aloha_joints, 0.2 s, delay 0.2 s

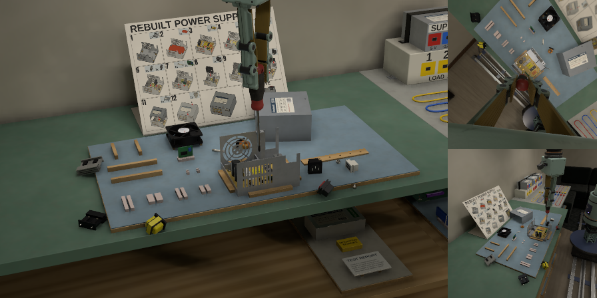R joints -41 44 63 -1 74 26, 749 610 287, 1 -2 -100, 26 -97 2, 30. Torso joints 67. Base. Camera -223 1558 816, 67 -59 -46, -67 -74 -3
[-0.710, 0.761, 1.094, -0.020, 1.295, 0.453, 0.17, 0.067, 0.000, 0.000, 0.000]

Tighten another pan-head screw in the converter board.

[-0.705, 0.736, 1.128, -0.020, 1.286, -0.048, 0.12, 0.067, 0.000, 0.000, 0.000]
